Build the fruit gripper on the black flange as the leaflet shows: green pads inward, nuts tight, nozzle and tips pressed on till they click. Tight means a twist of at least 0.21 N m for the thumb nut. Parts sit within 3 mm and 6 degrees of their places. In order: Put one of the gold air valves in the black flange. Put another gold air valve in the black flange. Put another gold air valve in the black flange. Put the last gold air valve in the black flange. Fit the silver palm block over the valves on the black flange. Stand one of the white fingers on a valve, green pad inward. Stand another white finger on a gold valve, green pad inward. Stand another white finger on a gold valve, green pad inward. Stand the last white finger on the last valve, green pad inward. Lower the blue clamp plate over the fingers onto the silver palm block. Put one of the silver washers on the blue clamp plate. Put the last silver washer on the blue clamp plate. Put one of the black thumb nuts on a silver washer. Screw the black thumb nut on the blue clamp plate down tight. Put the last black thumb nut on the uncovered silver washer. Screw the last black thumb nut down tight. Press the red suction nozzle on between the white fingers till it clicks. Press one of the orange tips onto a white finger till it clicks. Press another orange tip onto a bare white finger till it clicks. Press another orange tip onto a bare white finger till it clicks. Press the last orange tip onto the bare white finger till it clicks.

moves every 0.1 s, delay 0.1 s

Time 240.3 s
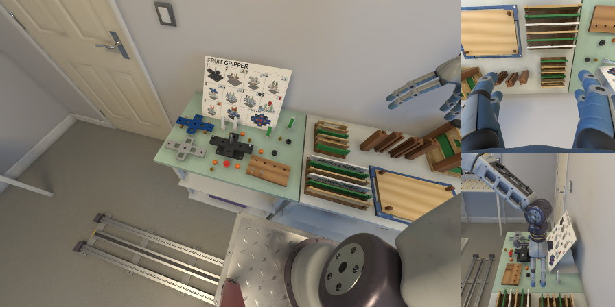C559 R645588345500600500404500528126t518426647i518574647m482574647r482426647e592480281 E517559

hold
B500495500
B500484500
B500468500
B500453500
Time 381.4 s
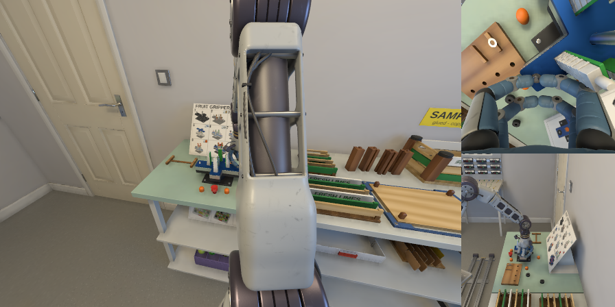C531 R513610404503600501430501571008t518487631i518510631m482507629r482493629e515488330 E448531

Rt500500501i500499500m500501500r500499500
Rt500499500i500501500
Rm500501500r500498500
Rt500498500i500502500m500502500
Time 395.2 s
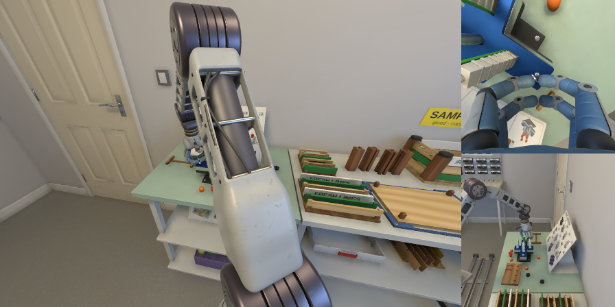C531 R463610414507599508409510460004t518489631i518508630m482508630r482492630e491497336 E448531

Rm500501500r500499500
Rt500498499i500502500
Rt500497500i500504500m500503500r500497500
Rt500494500i500509500m500507500r500493500
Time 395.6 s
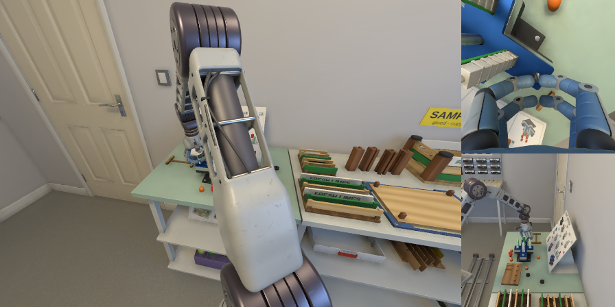C531 R463611414507599508409510460006t518487630i518509629m482509630r482491630e491497336 E448531

Rt500492501i500514501m500511501r500489501
Rt500493501i500515502m500510501r500490501
Ri500514502m500507501r500493501
Ri500510502
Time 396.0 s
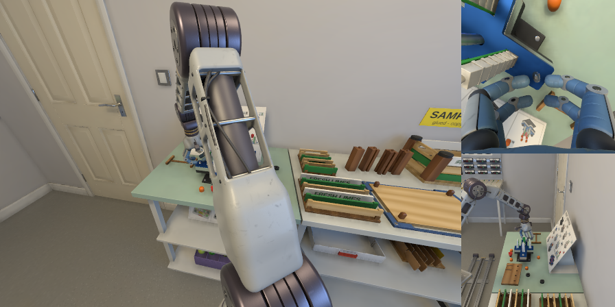C531 R463610414507599508409510460024t518480631i518520629m482518630r482482630e491497336 E448531

hold
Ri500499501
Ri500495500
R500499501i500494500
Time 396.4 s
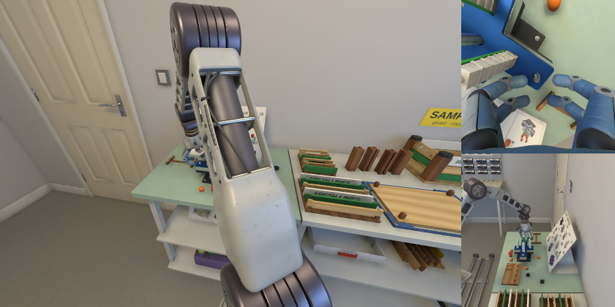C531 R463611414507599508409510460034t518478631i518528631m482521631r482479631e491497336 E448531

hold
R499499501
hold
hold
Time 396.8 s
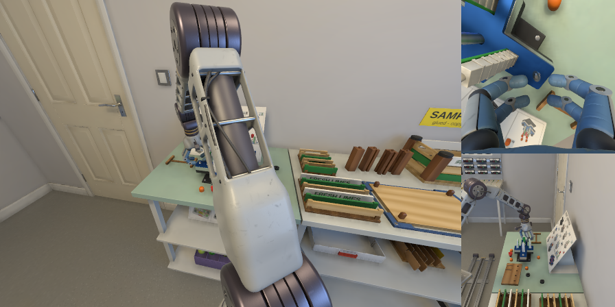C531 R462610414507599508409510460029t518478631i518523631m482521631r482479631e491497336 E448531

Ri500499500
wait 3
R500494500t500503500i500497500m500497500r500503500
R501490500499500500500t500505500i500495500m500495500r500505500
R504490500497498502500i500495500m500495500r500505500
R507495500495497505500t500504500i500495500m500495500r500505500
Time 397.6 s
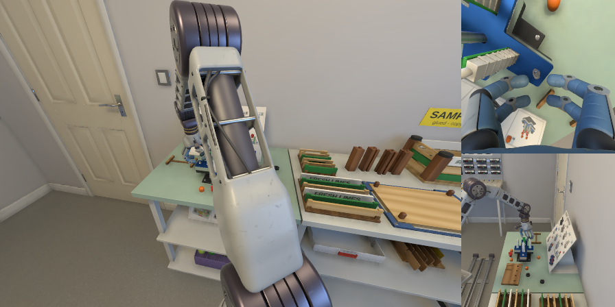C531 R462608414507599508409510460024t518480631i518520631m482519631r482481631e491496335 E448531

R508498500495497506500t500503500i500496500
R506500500496498504500t500503500
R503501500498498502500t500500499i500497499m500497499r500503499
Rt500502498i500494497m500493497r500507497
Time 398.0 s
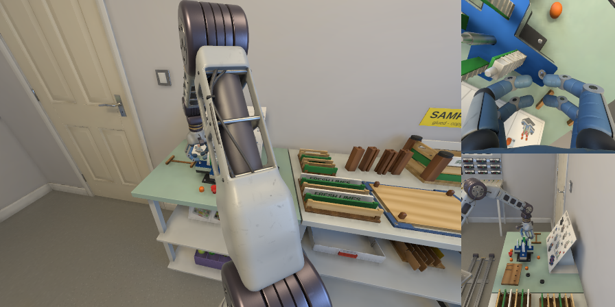C531 R465607414501600501410501456014t518485631i518515631m482515631r482485631e494496337 E448531

Rt500500499i500499500m500499500r500501500
Rt500501501i500501501m500501501r500499501
Rt500500501
hold
Ri500501500m500501500r500499500
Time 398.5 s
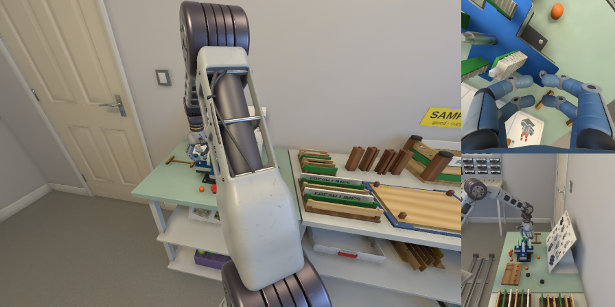C531 R465607414500600501411500455012t518486631i518513631m482513631r482487631e495496337 E448531

R500501500
R499502499
R499503499
R498503499
R498503500
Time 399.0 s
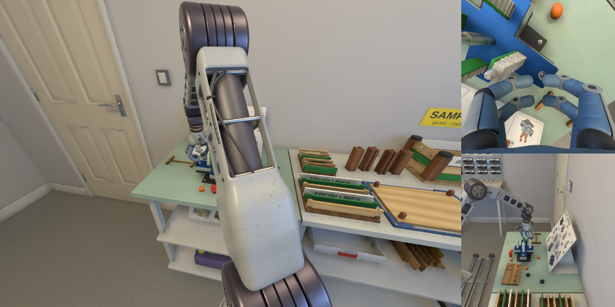C531 R465608413500600501411500455012t518486631i518514631m482514631r482486631e494496337 E448531

R497503500
R498502500
R498502499
R498502499
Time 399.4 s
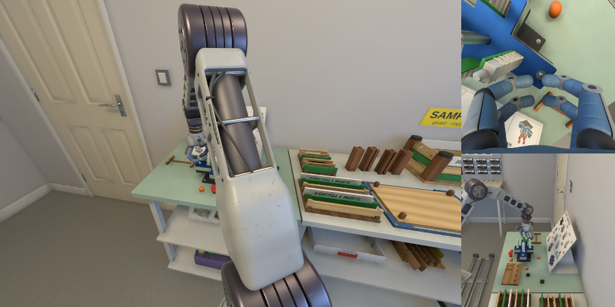C531 R464609413500600501411500455012t518486631i518514630m482514631r482486631e494497337 E448531

R498502499
hold
R500501500
hold
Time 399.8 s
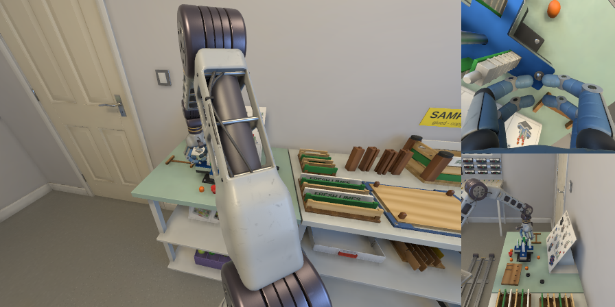C531 R463609413500600501411500455012t518486631i518514630m482514631r482486631e493497337 E448531

hold
hold
R500491500
R500480500
R500465500
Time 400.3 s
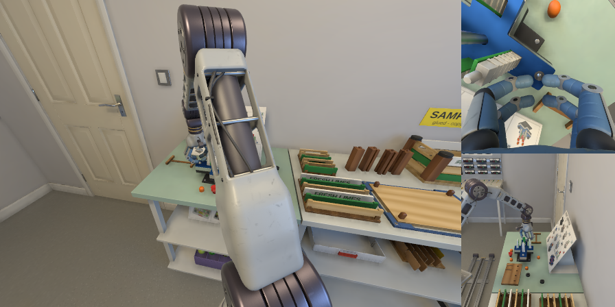C531 R463607413500600501411500455012t518486631i518514630m482514631r482486631e494496336 E448531

R500459500
R501469499
hold
R500500500
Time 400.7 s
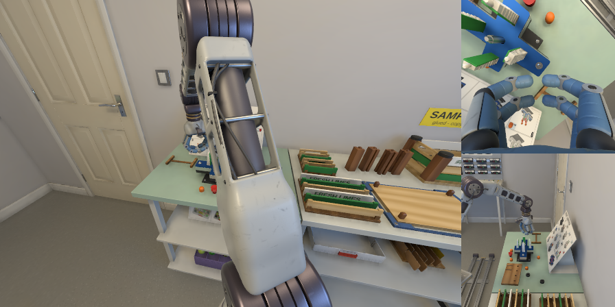C531 R463595413500600501411500455012t518486631i518514630m482514631r482486631e495492332 E448531

hold
R500500500
hold
Rt500498502i500503502m500503502r500497502
Rt500488510i500515511m500515511r500485511
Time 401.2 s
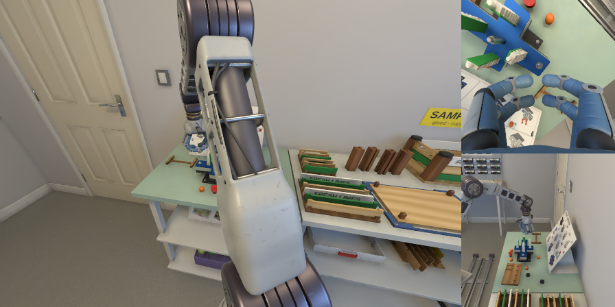C531 R464594413500600501411500455012t518486631i518514631m482514631r482486631e496492332 E448531

Rt500469517i500537518m500537518r500463518
Rt500453514i500549514m500549514r500451514
Rt500456506i500544505m500545505r500456505
Rt500471500i500527499
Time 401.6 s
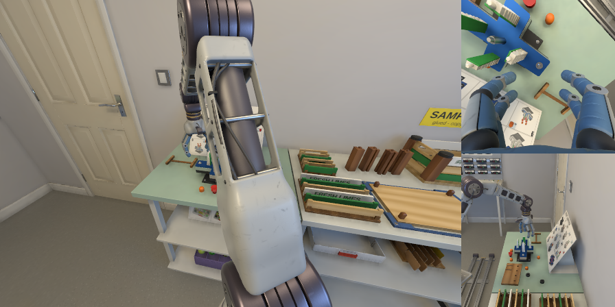C531 R464594413500600501411500455091t518448649i518554649m482554649r482446649e496492332 E448531

Ri500513498m500513498r500487498
Rt501494499
Rt501497499
R500495500t500507500i500497500m500496500r500504500
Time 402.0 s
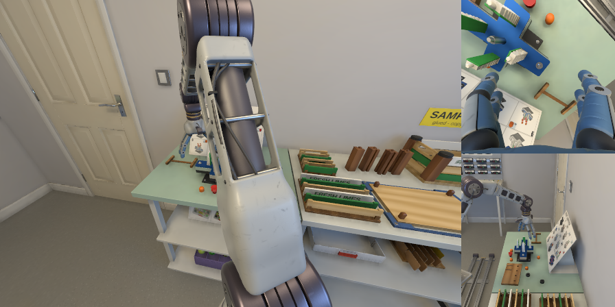C531 R464594413500600501411500455126t519426647i518574647m482574647r482426647e496492332 E448531

R500487500t500512500i500493500m500493500r500508500
R504475500t500512500i500490500m500490500r500510500
R511465499t500508499i500490499m500490499r500510499
R527468498500501500500t500505499i500490499m500490499r500510499
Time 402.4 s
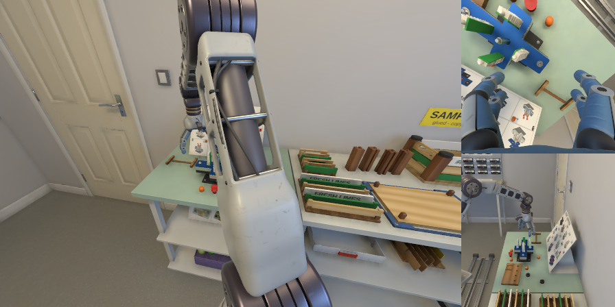C531 R465587413500600501411500455111t518438647i518565647m482565647r482435647e496491330 E448531

R545484496t500505499i500490499m500490499r500510499
R558499495499501500500t500505500i500489500m500490500r500510500
R562505494499501500500t500505500i500489500m500489500r500511500
R562507495500502500500t500506500i500488500m500489500r500512500
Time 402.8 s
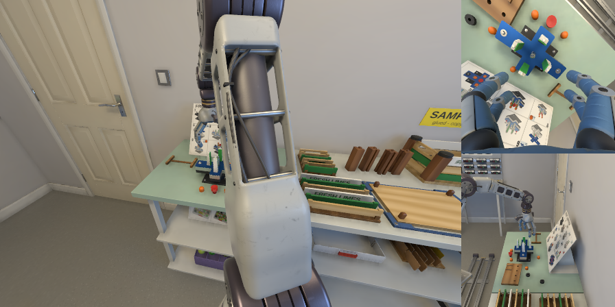C531 R484582412500600500410500456092t518445646i518553646m482553646r482448646e504487325 E448531

R562507495t500507500i500488500m500488500r500512500
R563507495500501499500t500508500i500488500m500488500r500512500
R563507495500501499500t500508500i500488500m500488500r500512500
R562507494t500508500i500488500m500488500r500512500
